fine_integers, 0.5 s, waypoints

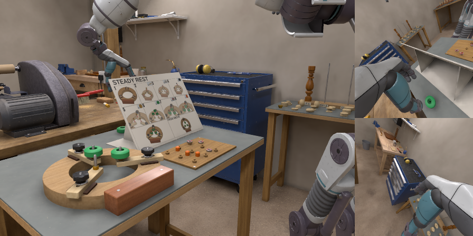R 599 54 572, 0 0 -100, 100 0 0, 119, tips 21 -14 152, 30 130 154, 6 130 155. L 346 852 211, 0 -1 -100, -50 87 -1, 70, tips 21 -13 153, 34 -103 155, 9 -103 154. Base. Camera -887 663 373, 97 -5 -24, -5 -100 0
59917,5372,57244,22186,22195,17,11900,2127,-1357,15191,2995,12958,15361,573,13028,15451,34565,85218,21146,8089,-30342,90,6969,2131,-1292,15331,3407,-10289,15487,899,-10313,15447,0,0,0

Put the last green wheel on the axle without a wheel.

59891,5336,57299,22191,22203,24,11900,2124,-1353,15192,2996,12954,15362,572,13023,15453,35417,85383,2421,8170,-30435,16,7010,2086,-1287,15325,3405,-10310,15488,897,-10333,15451,0,-2,0
